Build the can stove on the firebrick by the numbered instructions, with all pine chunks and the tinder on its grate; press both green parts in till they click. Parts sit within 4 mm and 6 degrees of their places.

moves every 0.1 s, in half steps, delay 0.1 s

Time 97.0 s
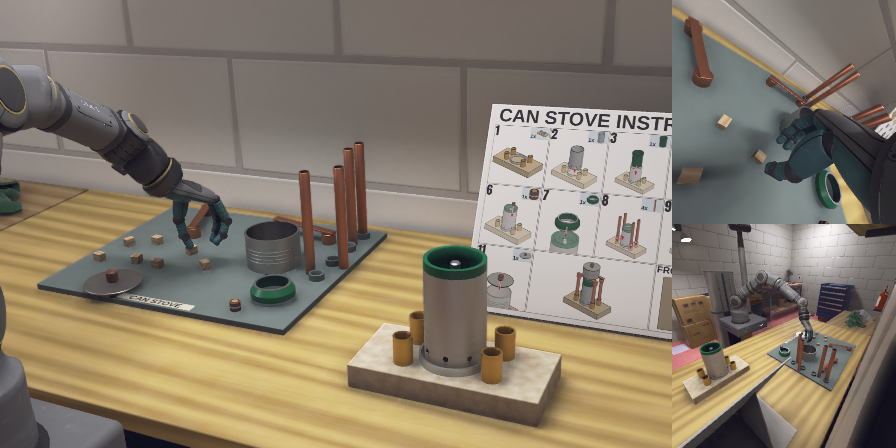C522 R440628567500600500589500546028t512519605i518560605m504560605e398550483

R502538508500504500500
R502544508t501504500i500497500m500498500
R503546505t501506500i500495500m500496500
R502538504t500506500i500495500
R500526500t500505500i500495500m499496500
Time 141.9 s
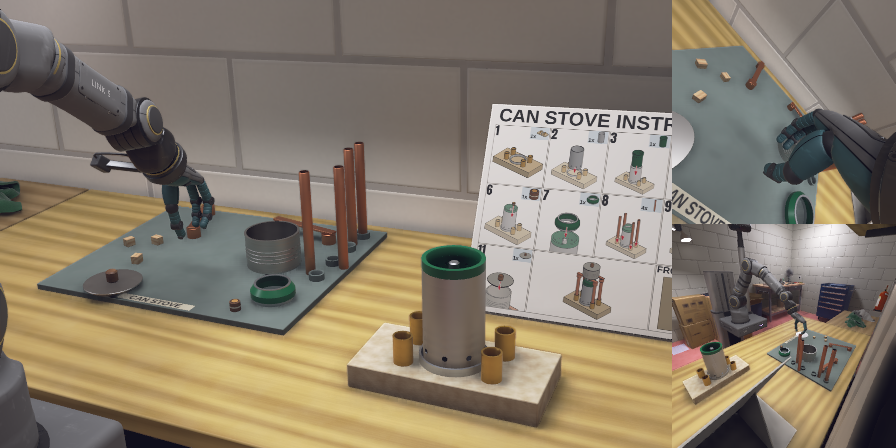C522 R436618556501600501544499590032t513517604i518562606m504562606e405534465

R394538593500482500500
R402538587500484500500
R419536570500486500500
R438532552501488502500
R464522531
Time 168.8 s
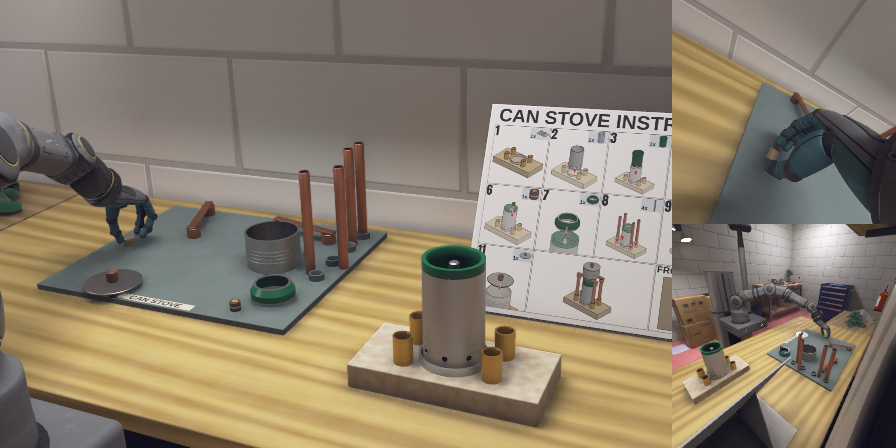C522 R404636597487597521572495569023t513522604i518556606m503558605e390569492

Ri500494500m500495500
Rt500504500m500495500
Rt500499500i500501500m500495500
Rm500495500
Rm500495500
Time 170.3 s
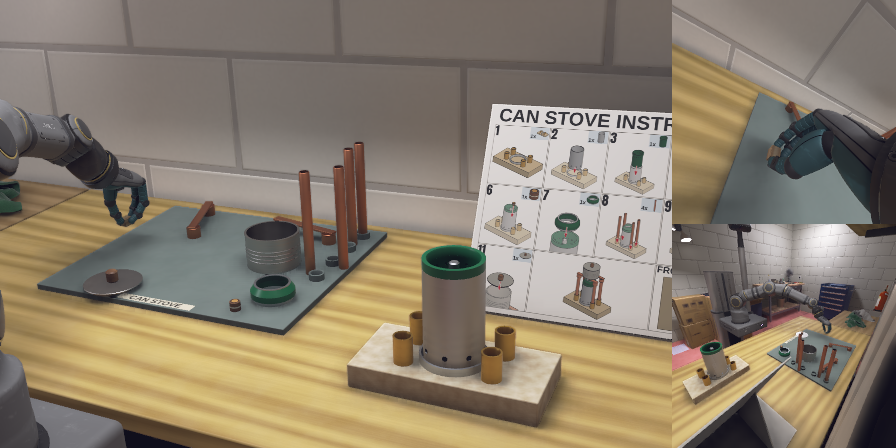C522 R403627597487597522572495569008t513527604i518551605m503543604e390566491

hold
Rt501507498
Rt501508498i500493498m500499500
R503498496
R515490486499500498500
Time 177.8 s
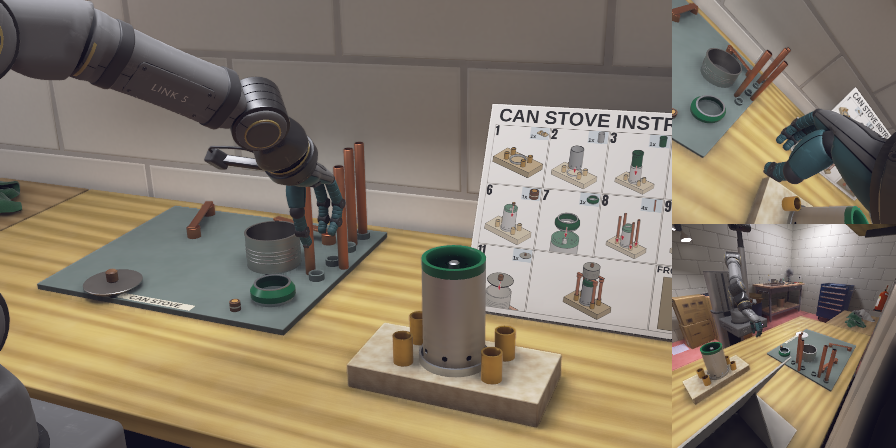C522 R486604507502600503552496585029t513518604i518560605m503561605e415526442

R425542561498450501500
R427546560498450501500
R429550559498448501500
R432554557498448501500
R433558555498448501500
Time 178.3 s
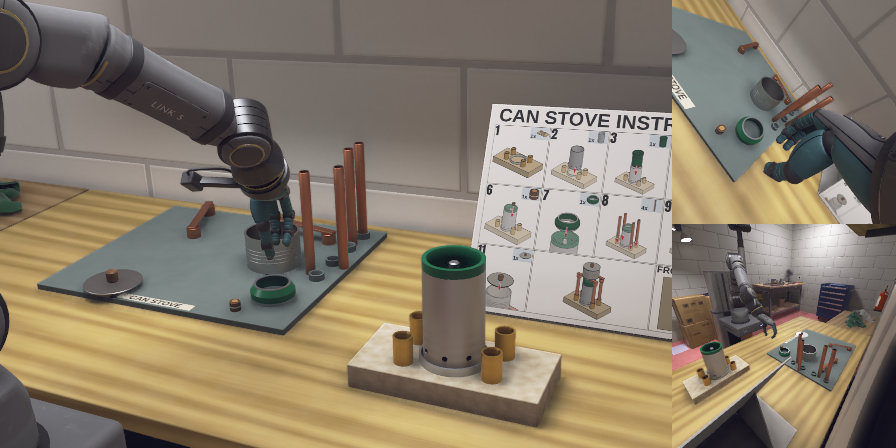C522 R472612519501600502521498598029t513518604i518560605m503561605e418528446

R437562548498450501500
R443564543498454501500
R458558532498462501500
R470546521498472501500
R484528512
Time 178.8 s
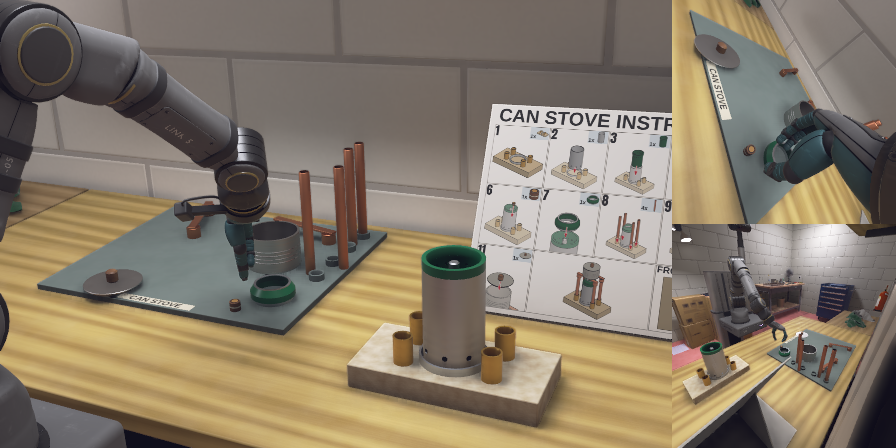C522 R460624528500600501488499599029t513518604i518560605m503561605e425532453

R493514503500492500500
hold
hold
hold
hold
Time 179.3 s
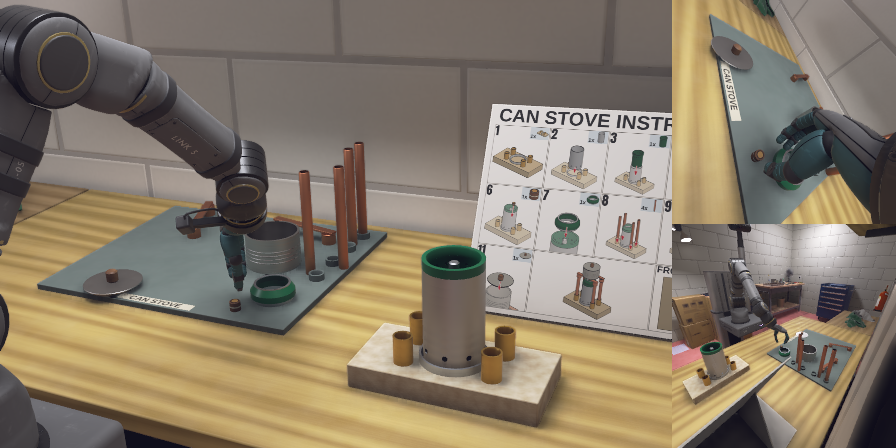C522 R458628530500600501481499598029t513518604i518560605m503561605e427534455

hold
R496512502
R492524502498500501500
R488540503
R490546503t500503500i500497500m500497500
R494546501t500505500i500495500m500495500
R497540499i500495500m500495500
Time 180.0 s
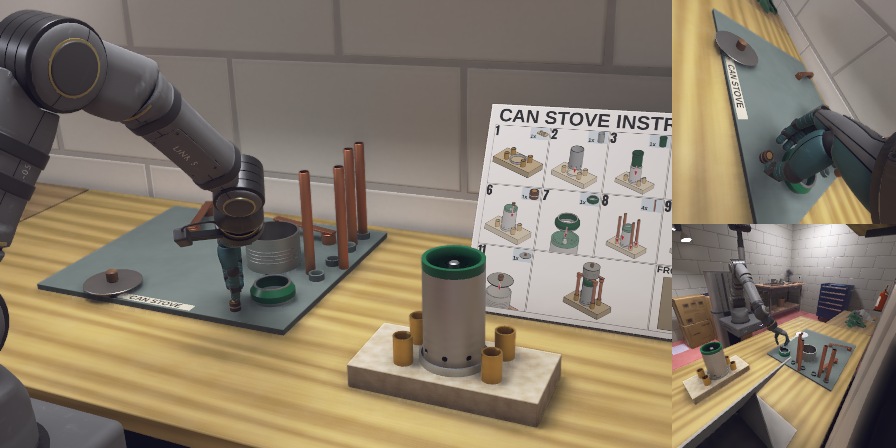C522 R456633530500600500481500598027t513519604i518559605m503559605e429536456

R497528499t500504500i500494500m500494500
Rt500504500i500494500m500494500
Ri500494500m500494500
Rt500504500i500494500m500494500
Rt499504500i500494500m500494500
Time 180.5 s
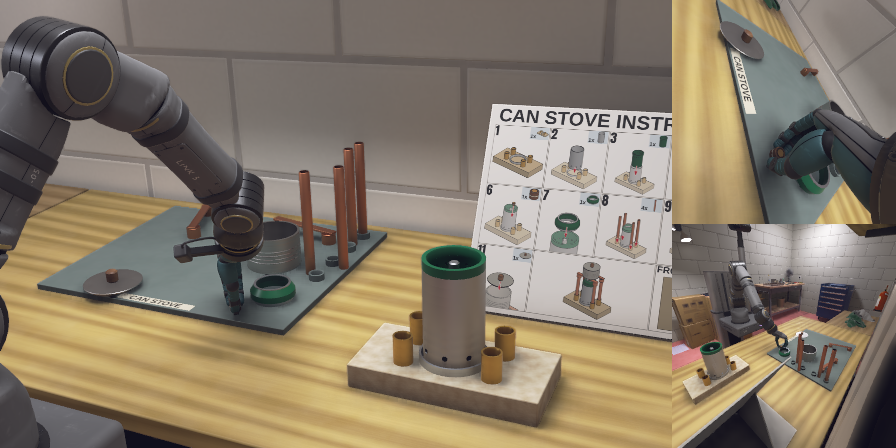C522 R456638530500600500481500598012t513525604i518551606m503550606e431538458

Rt500499500i500499499m500494499
Rt500504499i499496499m500499499
R503498501t501509497i499495497m500499498
R503488501t501512497i499494498
R503474501m501498499
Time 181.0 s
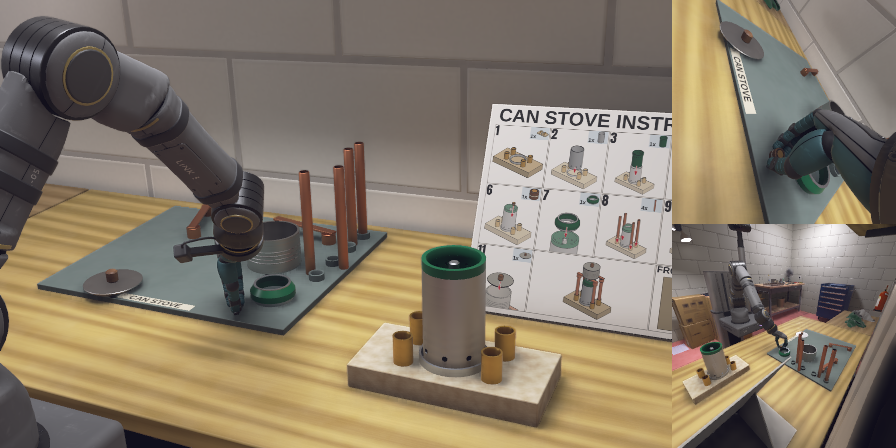C522 R456638530500600500481500598010t513526604i518548605m503548605e431538458

R500456500t501508498
R500444500t500507498
R500444500
R500452500
hold
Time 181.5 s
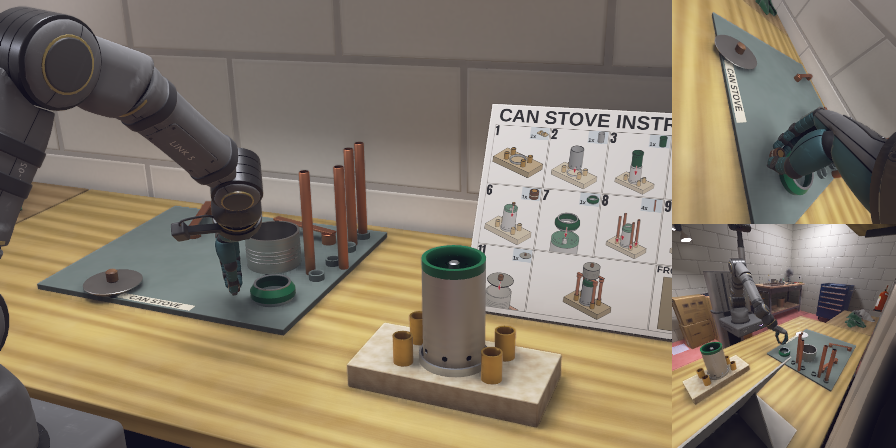C522 R456629530500600500481500598010t513526604i517549606m504548605e428535456

R502484499
hold
hold
hold
R510484493500502500500
R523468482500508500500
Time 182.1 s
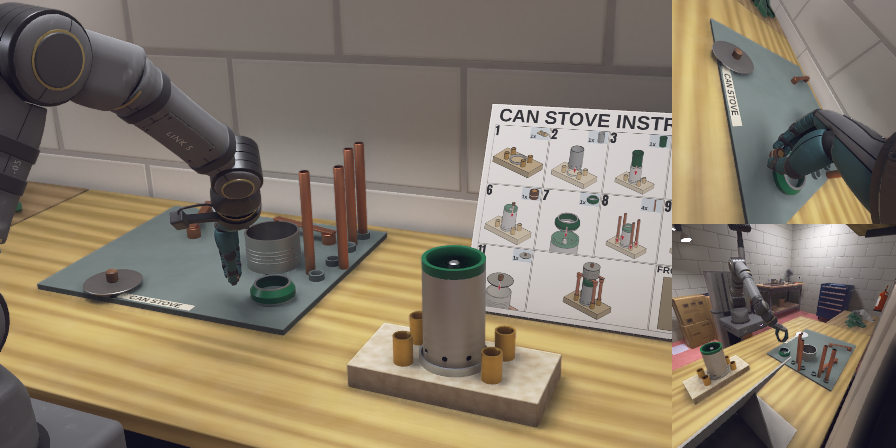C522 R456626530500600500481500598010t513526604i517548606m504548605e426533455

R548446466502514499500
R570430451503520501500
R588422438504526500500
R598420428504528500500
R605426423504528500500
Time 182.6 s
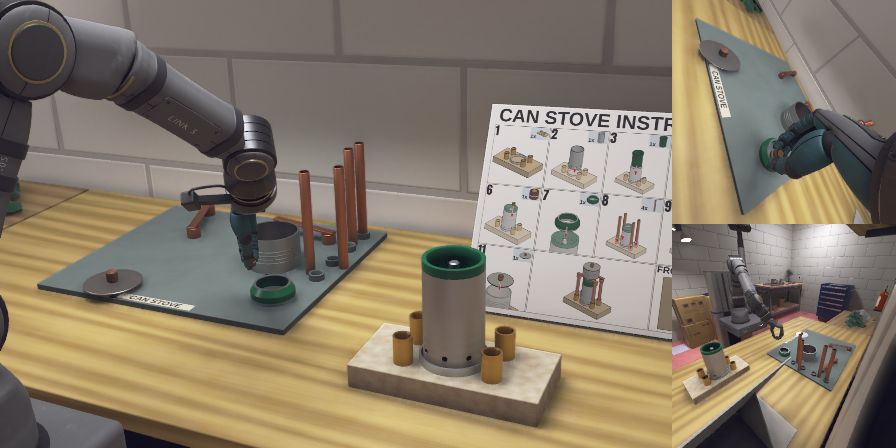C522 R465617524500600501490499599010t513526604i517548606m504548605e423531450

R610432420504528500500
R614438418504528500500
R616440417504530498500
R615444416502530499500
R615444416502528499500t502508498
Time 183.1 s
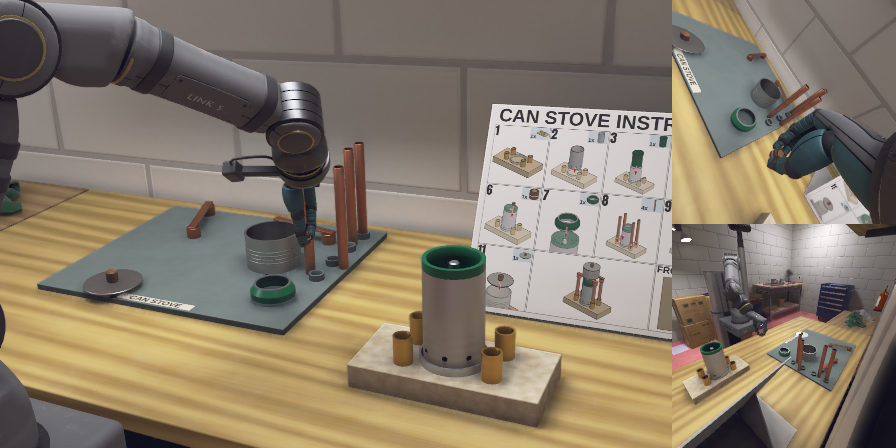C522 R486604509500600504509496599010t513526604i517548606m504548605e423529444

R615450416504528498500
R617454415504528498500
R618466414504530498500
R617478415504528498500
R605496423504526498500t501509497i500494498
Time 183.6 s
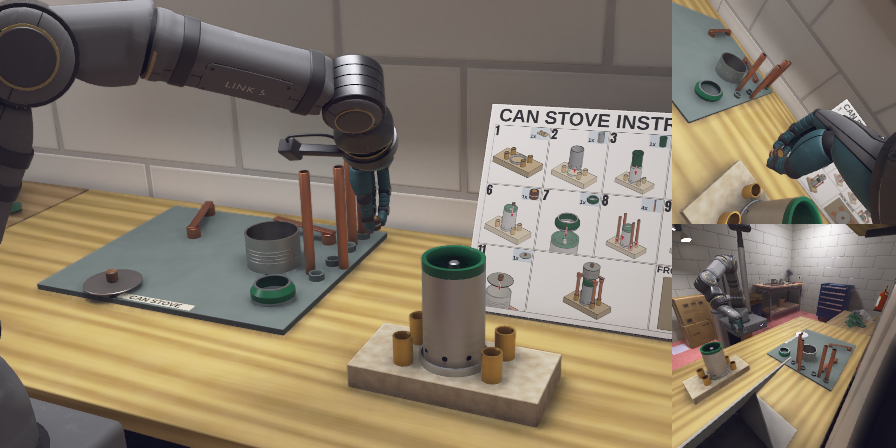C522 R508594492502600506528493596009t513526604i517549606m504548605e430531442

R585514437504520498500t501510497i500493498
R554530460502514499500t501511497m500497499
R528540480i499492497
R511534495t500507498i499495498
hold
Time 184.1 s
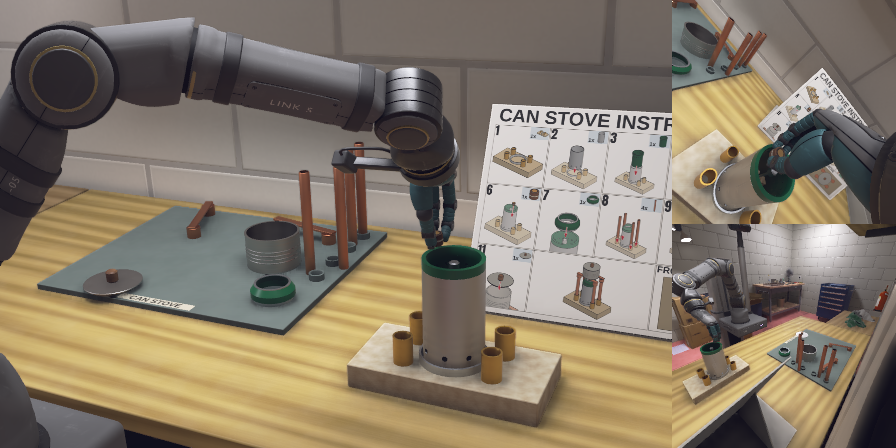C522 R523596481503600508540492591009t514527604i518549606m504548606e438536441

hold
Rm500498499
hold
hold
hold
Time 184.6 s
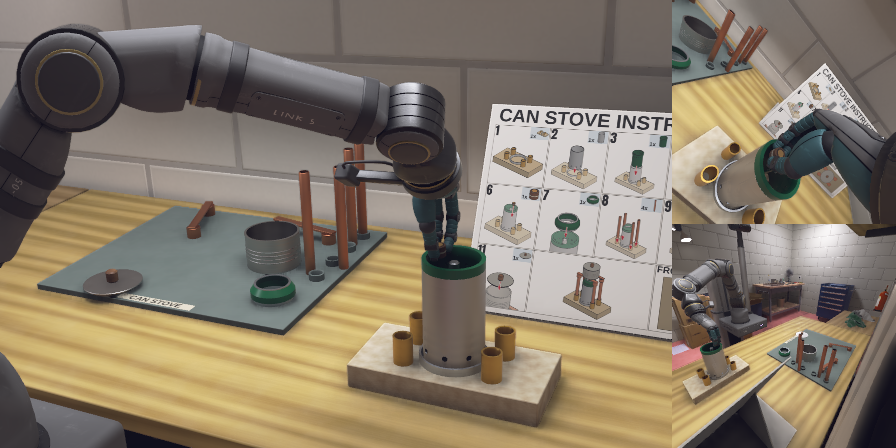C522 R524599481503600508540492591009t513526604i518549606m504548606e439537441

Rt500504499i500497499m500499499
Rt501500500i500499500m500499500
Rt500499500i500501500m500501500
Rt500498500i500502500m500502500
Rt500498500i500502500m500503500
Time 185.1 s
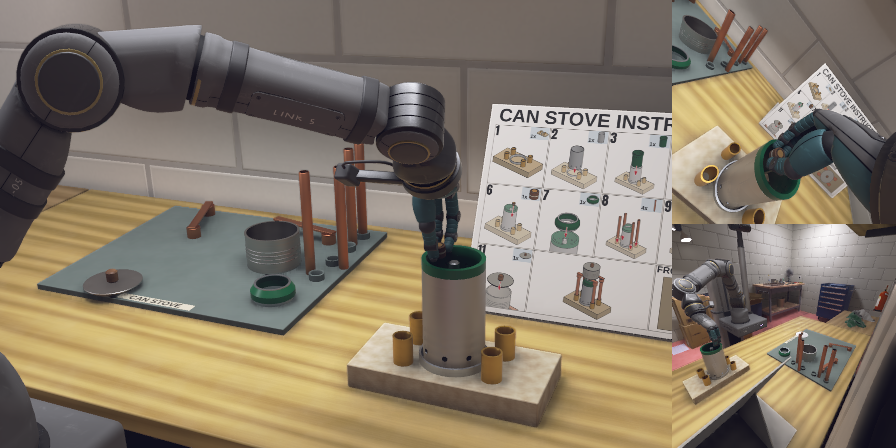C522 R524599481503600508540492591012t513524604i518550606m503549606e439537441

Rt500497500i500503500m500503500
Ri500506500m500506500
Rt500499500
Rt500501500i500503500
hold
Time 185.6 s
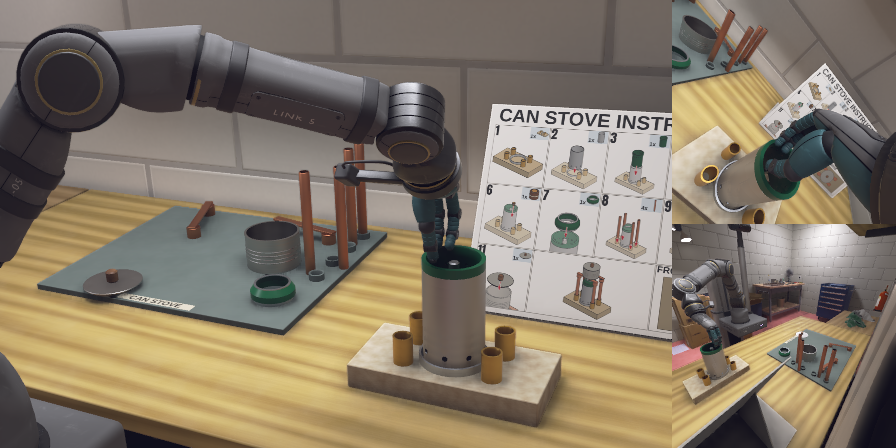C522 R524599481503600508540492591021t513522604i518556606m503555606e439537441

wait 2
R500480500
R495464503500502500500
R472452520499510498500
R443456543499520498500t499498500i500502500m500502500
R417472567497528499500t499492500i500507500m500508500
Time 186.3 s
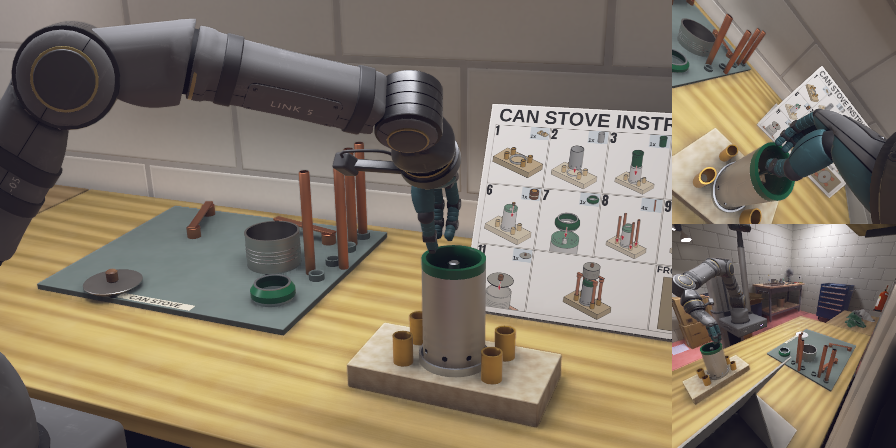C522 R523595481504600508541492591021t513523604i518556606m503556606e437536441

R399488580498534501500t500487500i500513500m500513500
R393506587498536501500t500483500i500516500m500516500
R390520589498536501500t500482500i500517500m500517500
R393532592498534501500t500482499i500518499m500518499
R396540593498532501500t500485499i500513499m500514500
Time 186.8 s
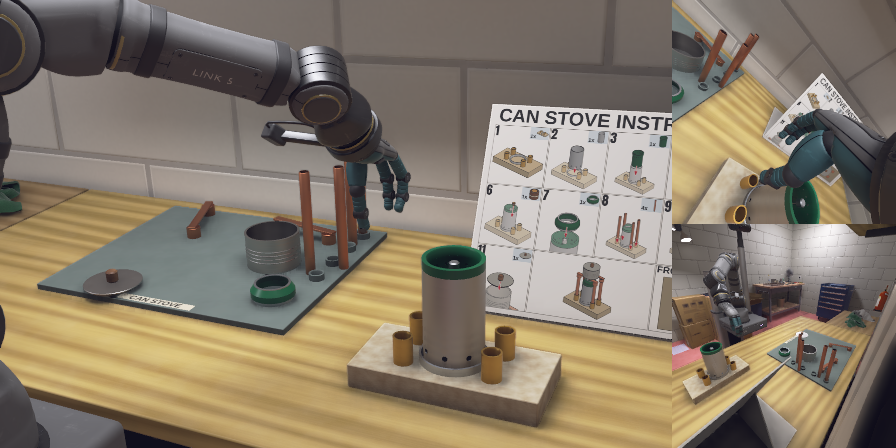C522 R505593495505600505560493580056t513505605i518574606m503574606e420527441

R400546597498532501500i500508499
R406550599499530503500
R411556601497530504500
R418562602498528505500m500501499
R424570601498528505500
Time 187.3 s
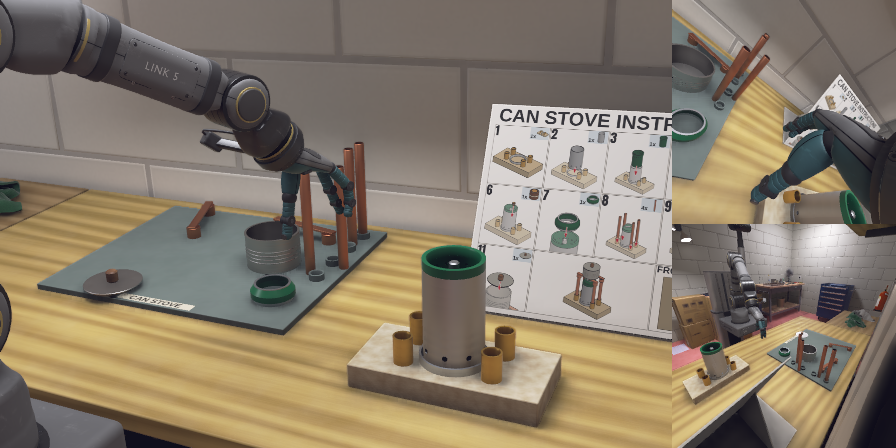C522 R486602513505600502575495566080t513491604i518587605m503588606e413526444

R431576600500526504500e475532596
R439582594500526504500
R448582585500522504500
R461572566499518503500
R473558546499514503500
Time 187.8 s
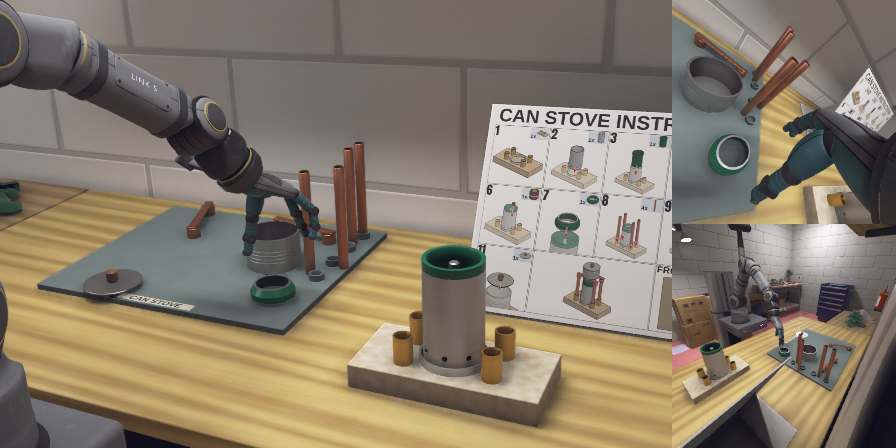C522 R473617532502600500586499552080t513491604i518587605m503589605e409532462

R486536527
R494520512
hold
hold
hold
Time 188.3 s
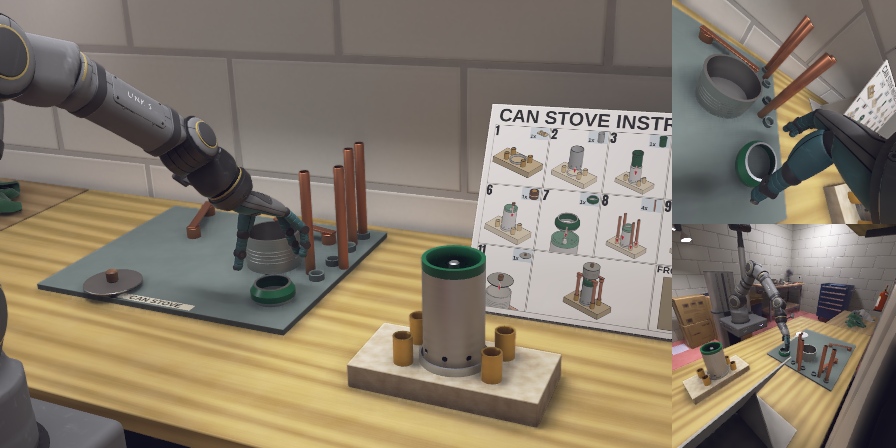C522 R469624538500600499589500546080t513491604i518587605m503589605e406537470

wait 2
R502514499
R502530499503500501500
R502546499
R502554499t500501500i500498500m500496500
R502552499t500506501i500493500m500491500
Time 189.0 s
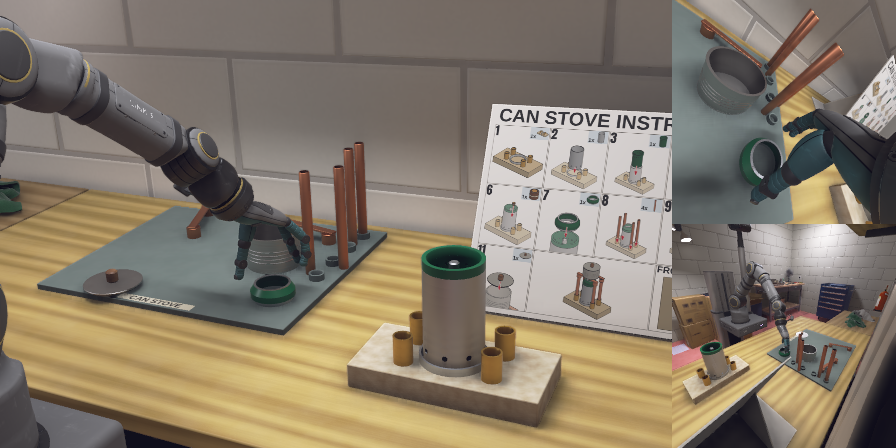C522 R469629538500600500589500546080t513491604i518586605m503588605e407538471

R502548499t500512501i500490500m500487500
R502532499t500514500i500492499m500487500
Rt500511500i500493499m500495500
Rt500499500i500501500
Rt500506501i500497500m500498500
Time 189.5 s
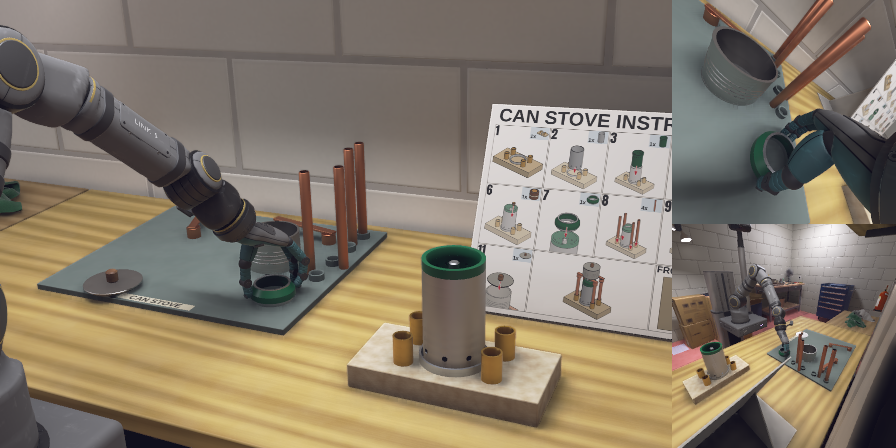C522 R469636538500600501589499546062t513501604i518576605m503576605e407542475

Rt500513501i500492501m500495500
Rt501519500i499489500m500494500
Rt501517500
Rm500493500
Ri500490500
hold
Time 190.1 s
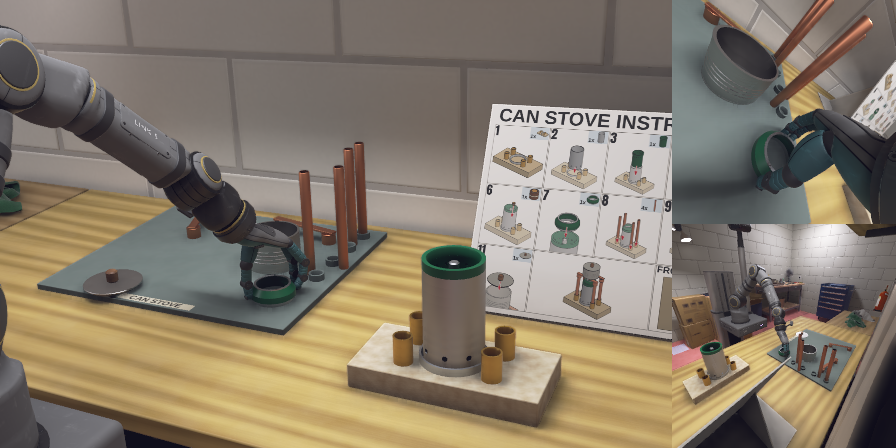C522 R469636538500600501589500546060t513502605i517575605m503575605e406542476

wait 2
R500488500
R500476500
R500456500
R502444499
R502444499
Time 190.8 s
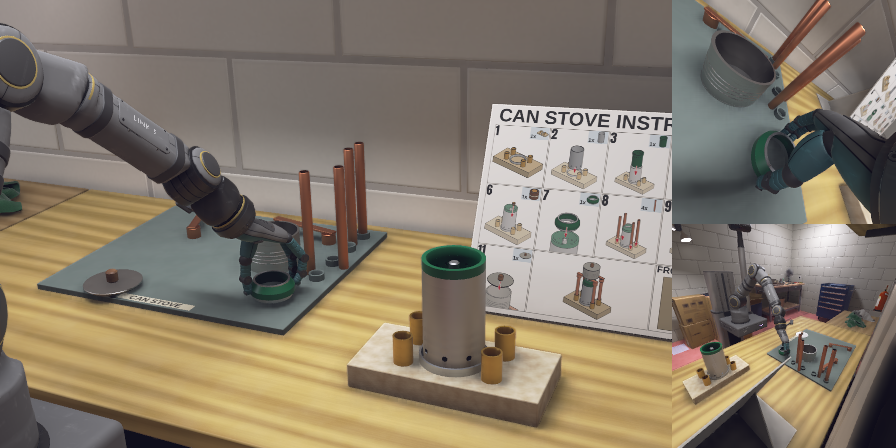C522 R469633538500600501589500546060t513502605i518575605m503575605e406541474

R502452499
R502470499
hold
Rt500517499m501494499
hold
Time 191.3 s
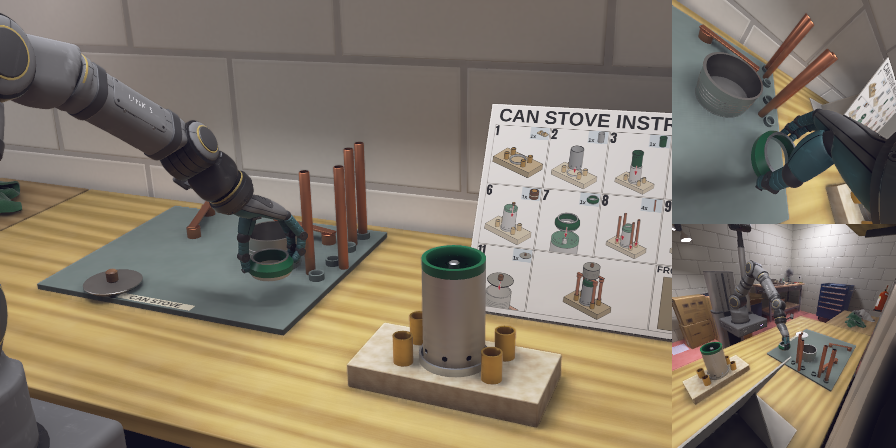C522 R469625538500600501589500546060t513502605i518575605m503575605e407537470

hold
R508484494
R521470483
R541450465500502500500
R559436447
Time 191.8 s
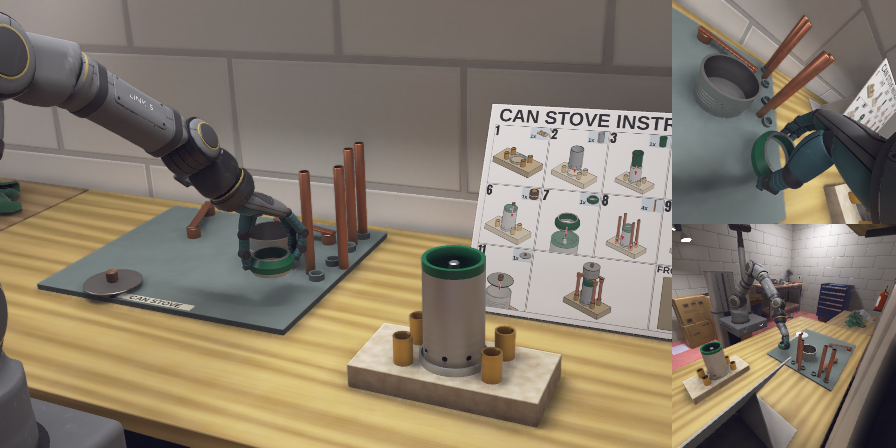C522 R470623537500600501589500546060t513502604i518575605m503575605e407536469

R573428431497504499500
R582426421497504499500
R588428415497506499500
R591432412
R594436410499506498500
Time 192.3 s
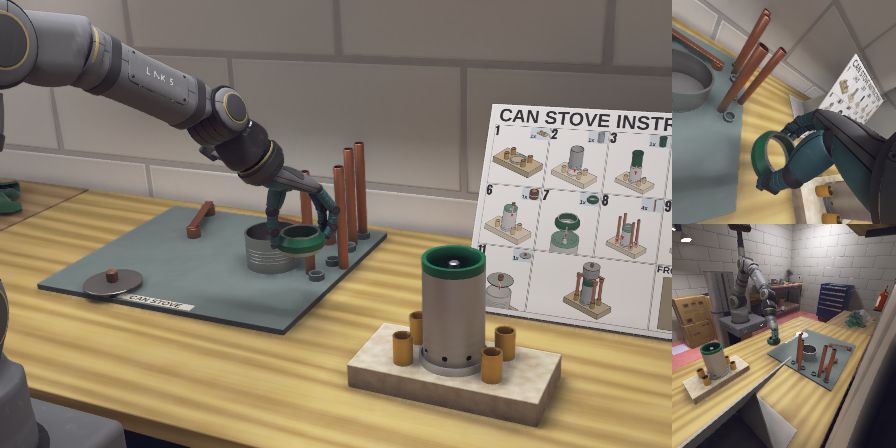C522 R483611525500600500590500544060t513502604i518575605m503575605e412531459

R595438407
R593440408499506498500
R592440406
R592442406499506498500
R593446404497506499500
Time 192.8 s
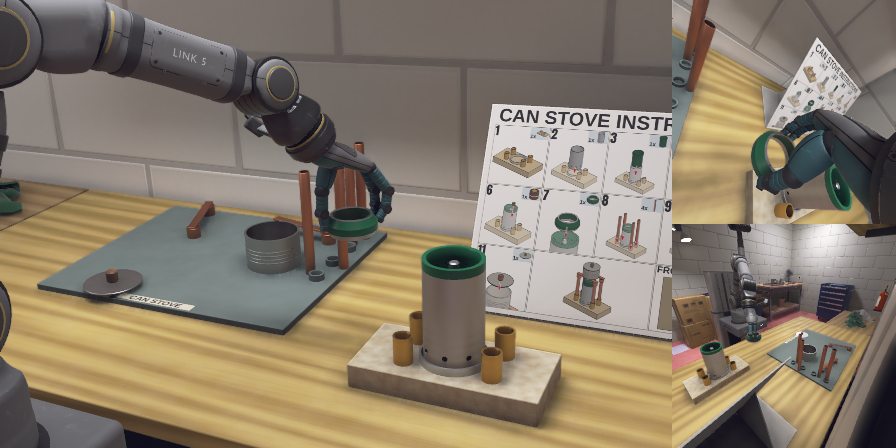C522 R501599507501600499591499541060t513502604i518575605m503575605e417529451

R595456403499508498500
R596468400
R593486402500506500500
R585502410500506500500
R565518428
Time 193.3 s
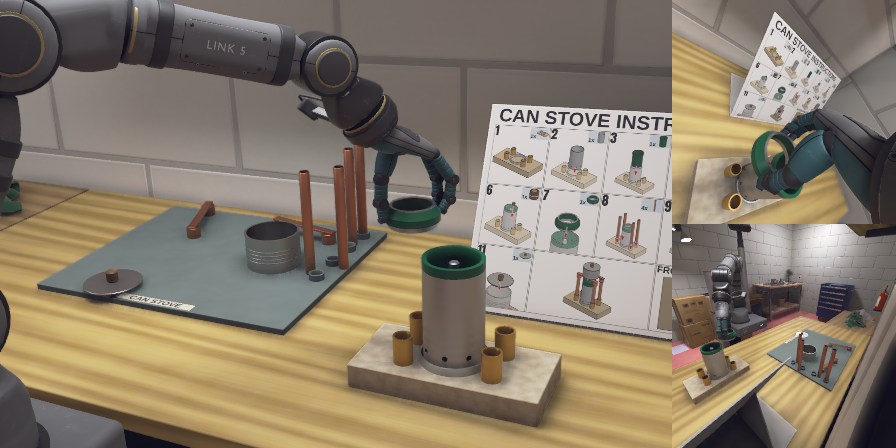C522 R519591489502600499593499538060t513502604i518575605m503575605e424530448

R544526452499504498500
R524524475
hold
hold
hold
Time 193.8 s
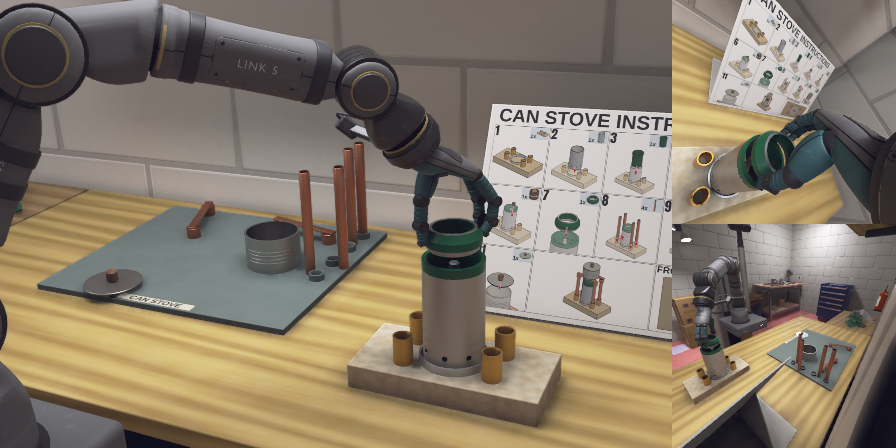C522 R528594479502600498594499535060t513502604i518575605m503575605e430533447

hold
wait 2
R501506502503500501500
R499512503505500502500
R499516503
R500518500
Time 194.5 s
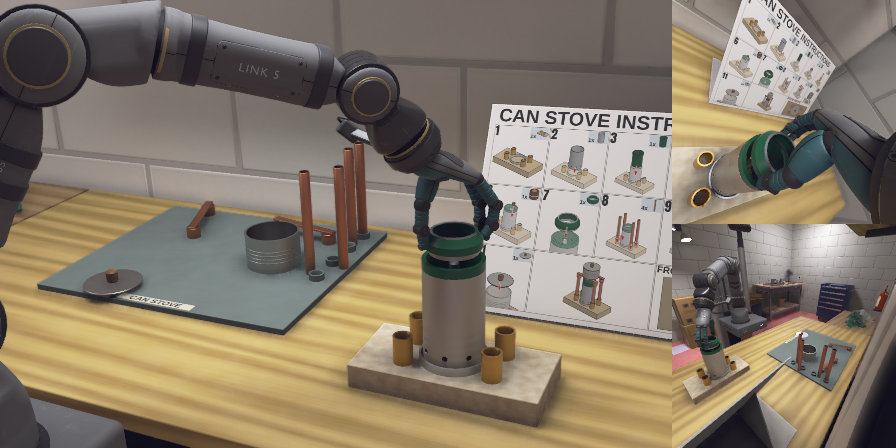C522 R528595479501600500594499535060t513502604i518575605m503575605e430533447

R500518500
R500518500t501513500i499492500m500495499
R500514500t500504500i500497500m500498500
Rt500499500i500501500m500501500
Rt500499500i500501500
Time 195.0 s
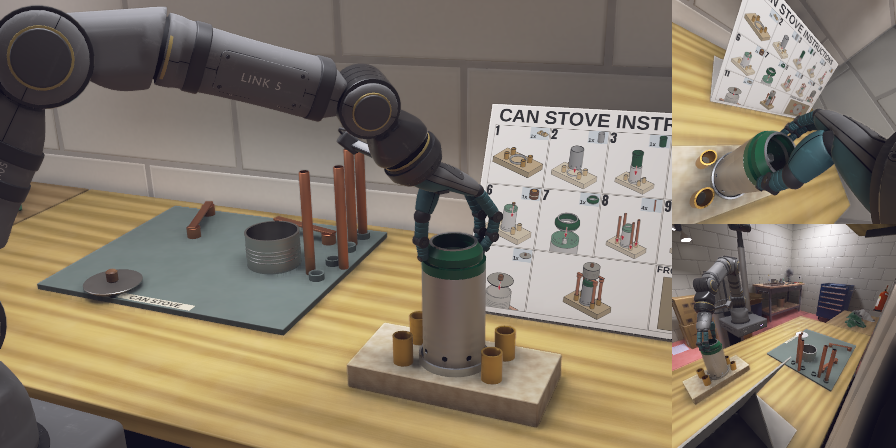C522 R528599479501600501594499535061t513501604i518575605m503576605e431533447

Rt500499500i500502500m500502500
Rt500498500i500502500m500503500
R501500502t500495500i500505500m500506500
Rt500496500i500505500
Rt500498500
hold
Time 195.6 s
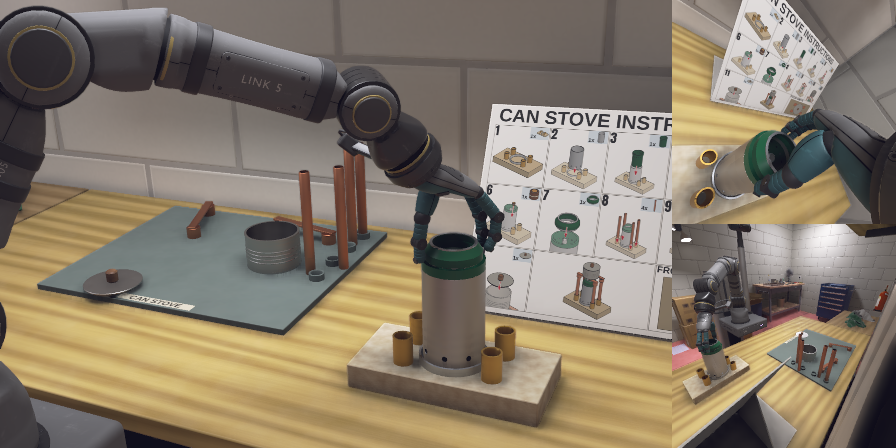C522 R528599479501600501594499535073t513496604i518581605m503582605e431533447

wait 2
R500486500
R500476500
R500466500499500503500
R500466500
R500474500
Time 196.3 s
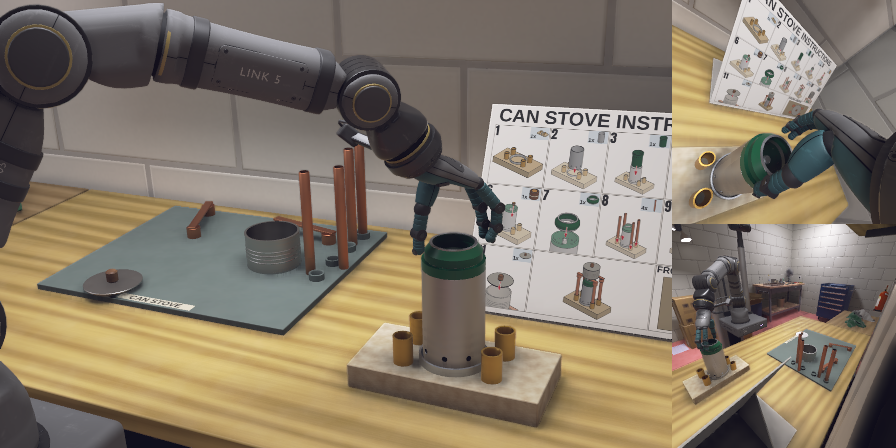C522 R528596479501600501594499535074t513496604i518582605m503583605e430533447

hold
hold
Rt500504500i499497500m500496500
Rt500510500i499492500m500491500
Rt500513500i500488500m500487500
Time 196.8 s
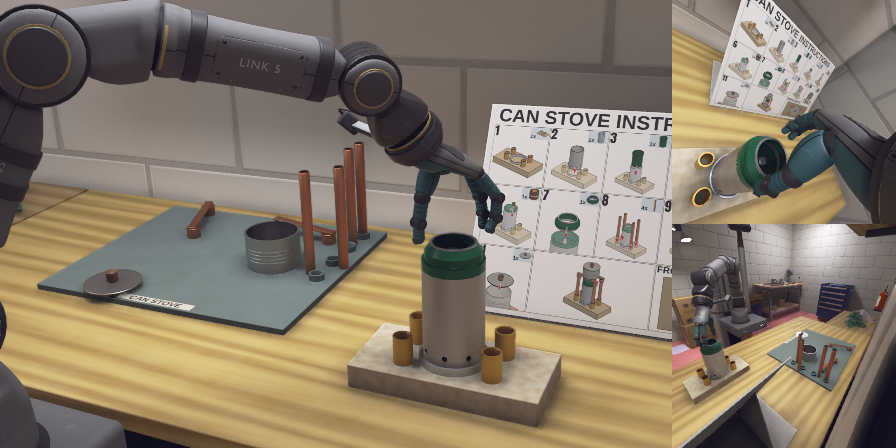C522 R528593479500600500594500535070t513498604i518580605m503580605e430533447

Rt500513500i500489500m500488500
Rt500504500i500498500m500499500
Rt501518498i500489499m500494499
Rt500503500i500496500m500497500
Rt501513498i500491499m500494499
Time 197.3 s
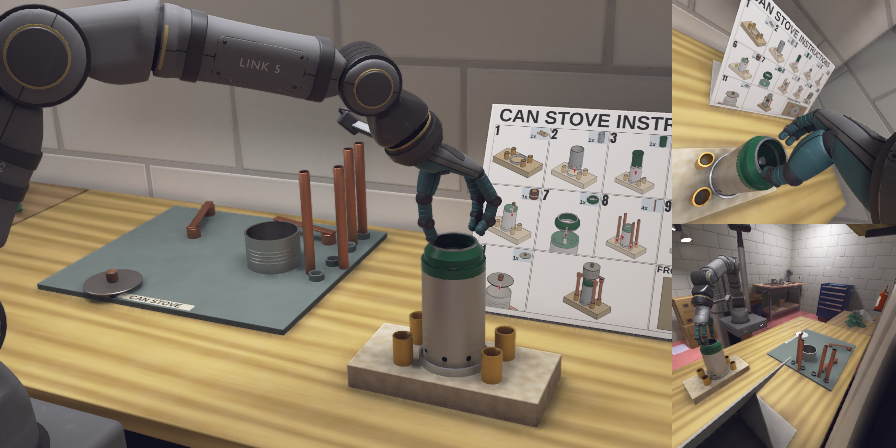C522 R528593479500600500594500535037t513516604i518566605m503568605e430533447

R500500500t499495501i500501500m500499501
R500508500i500502500
R500516500
R500522500t500497500
R500526500
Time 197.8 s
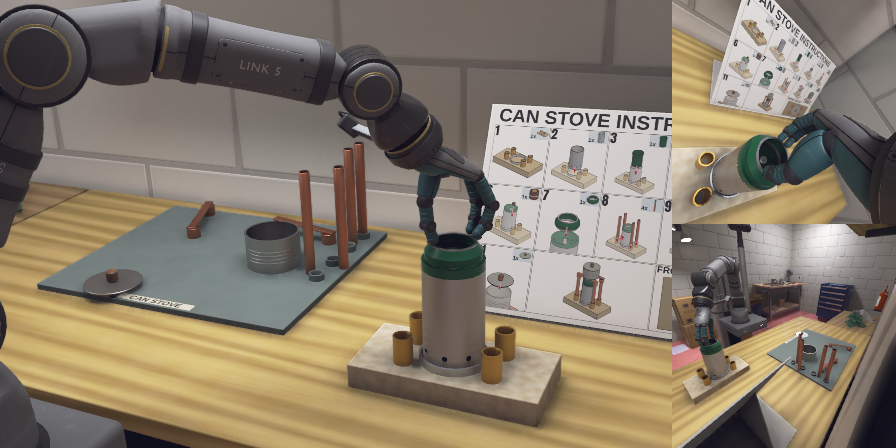C522 R528594479500600500594500535039t512514605i518565605m503566605e430533447

R500528500
R500534500
R501540502
R500544500
R501546502m500501502
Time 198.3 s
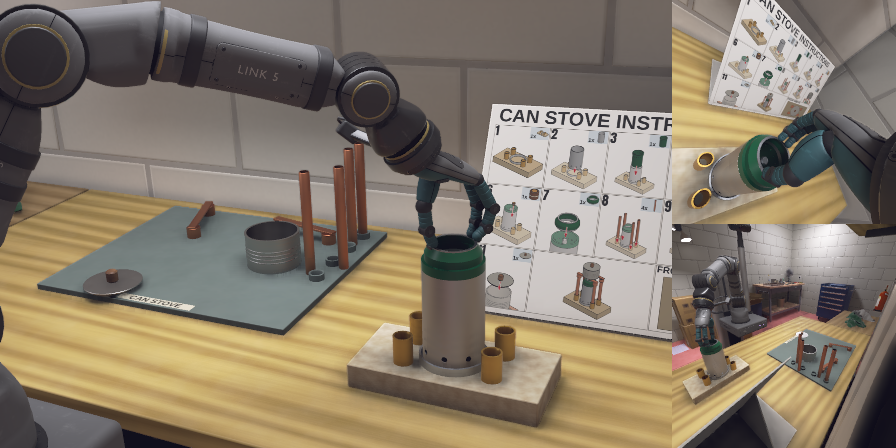C522 R528595479502600501594498535040t512512604i518566605m503565604e430533447

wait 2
Rm500502503
Rt501502500i500499500m500502502
Rt501507500i500495500m500500502
R500542500m500500501
R500528500
R500512500
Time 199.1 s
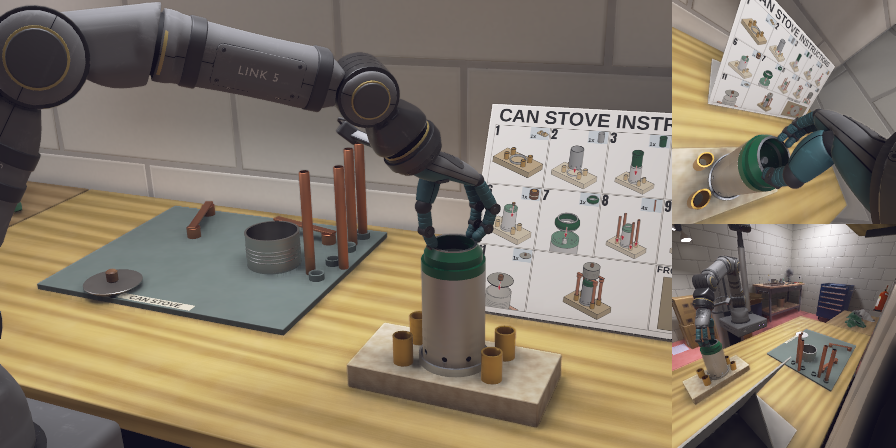C522 R528595479502600501594498535040t512512604i518564605m504565603e431533447

R500498500
R500486500
R500484500
hold
Rt500496500i500504500m500501501
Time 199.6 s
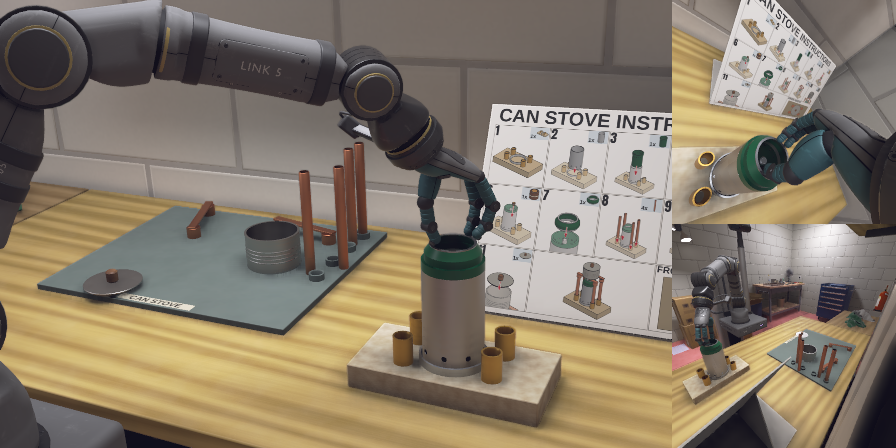C522 R528594479500600500594500535033t513517604i518561605m504565605e430533447

hold
hold
hold
hold
hold
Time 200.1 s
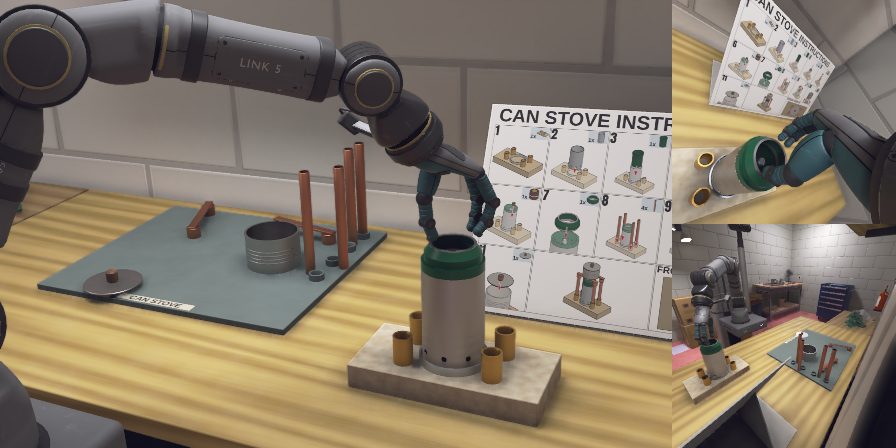C522 R528593479500600500594500535040t513513604i518566605m503566605e430533447

hold
R500480500
R496460506500498500500
R482444531500488500500
R463440562500476500500t500503500i500497500m500497500
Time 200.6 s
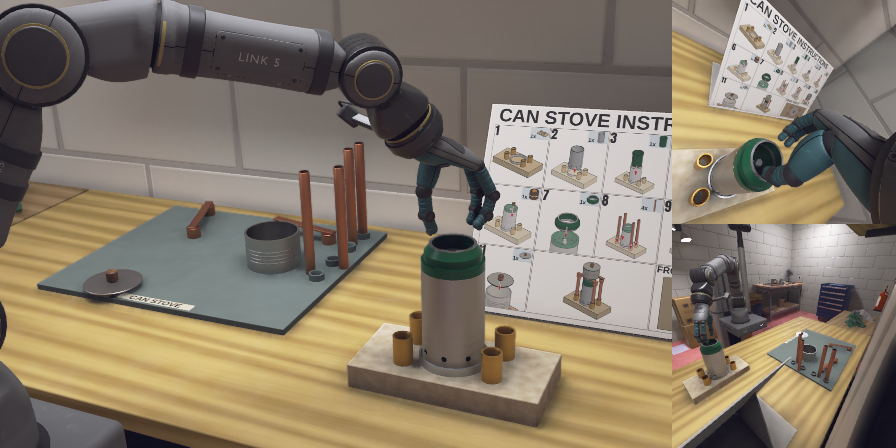C522 R528590479500600500593500536040t513513604i518566605m503566605e430532447

R448448594500464500500t500505500m500498500
R435456614500458500500t501519497i500489498m500494498
R429468625500456500500t500501500i500499500m500499500
R427478629500454500500t501513497i500490498m500493499
R425490630500454500500t499493501i500503501m500500501
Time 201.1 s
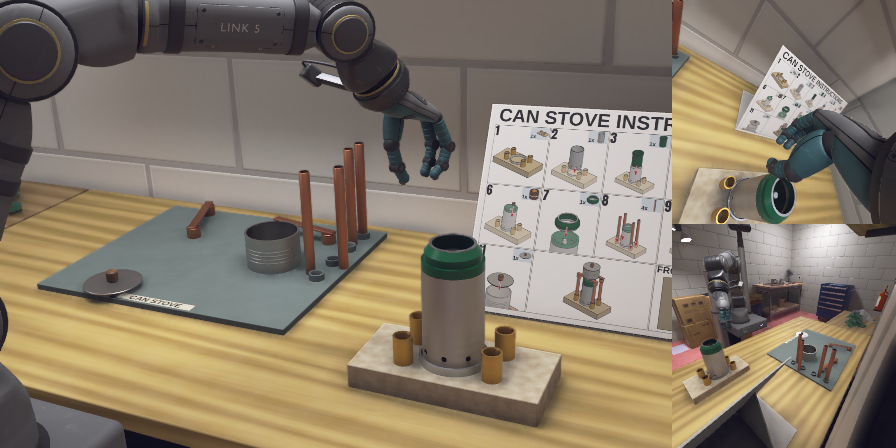C522 R517581498500600500582500557026t513522603i518559605m504562605e427531447

R425498630500454500500
R426502631500454500500
R426502631500454500500
R426502631500456500500
R425506630500456500500
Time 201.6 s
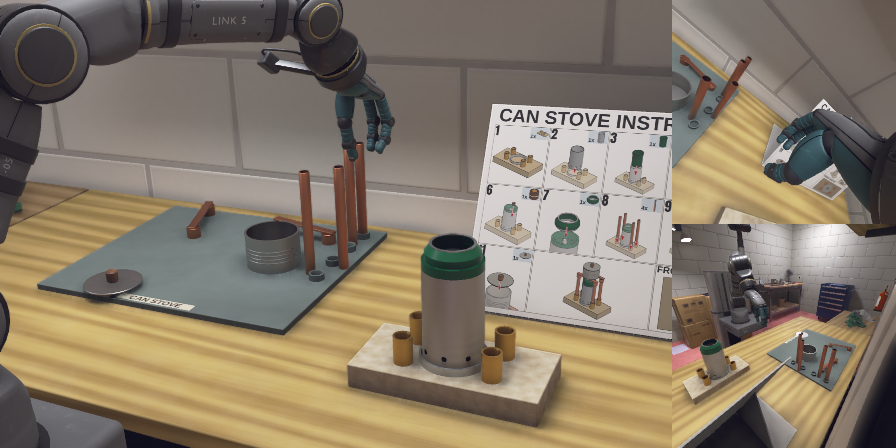C522 R503580523500600500561500579031t512517604i518561605m503561605e426533453

R425512630500456500500
R426520627501454502500
R430530623501456502500
R435538614501458502500
R449540591502466499500
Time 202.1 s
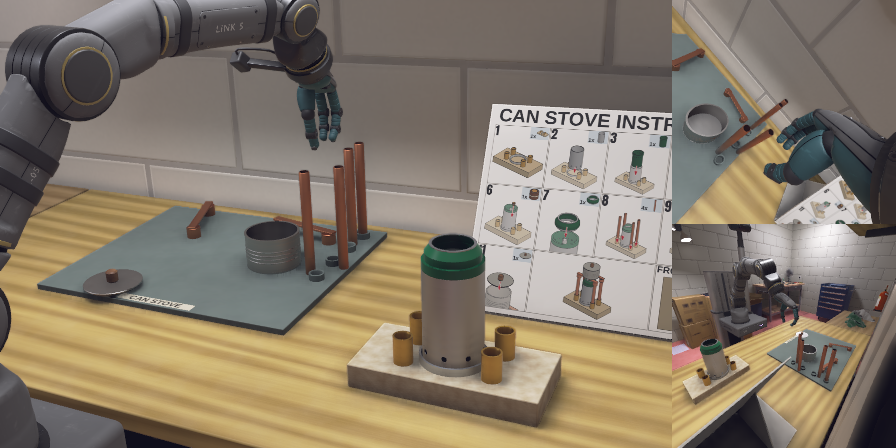C522 R489583547500600499536501593032t512517604i518561605m503562605e430540463

R461536566502474499500
R478524537502484499500
hold
hold
hold
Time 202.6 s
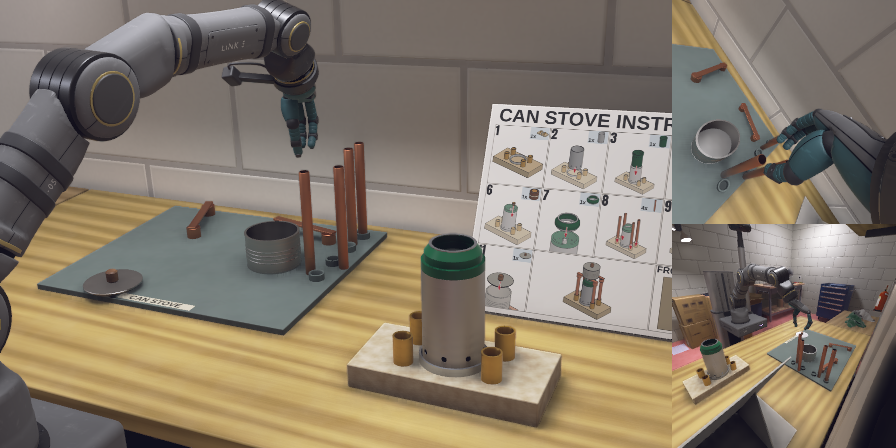C522 R482589558501600500521500598032t512517604i518561605m503562605e432547470

hold
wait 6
R502516499
R502532499499500503500
R504548498
R502554499t500503500i500497500m500497500
